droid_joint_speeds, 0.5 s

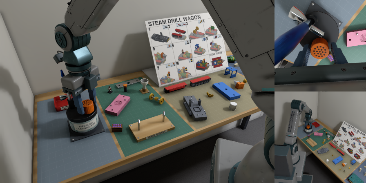R joints 10 32 -1 101 1 47 -5, 568 -96 900, 1 0 -100, -13 -99 0, 49. Torso joints 478. Base. Camera 233 294 1267, 32 -77 -55, -93 -36 -3

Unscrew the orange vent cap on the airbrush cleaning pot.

[-0.25, 0.02, -0.33, 0.00, 0.23, 0.01, 1.21, 0.92, 0.000, 0.000, 0.000, 0.000]
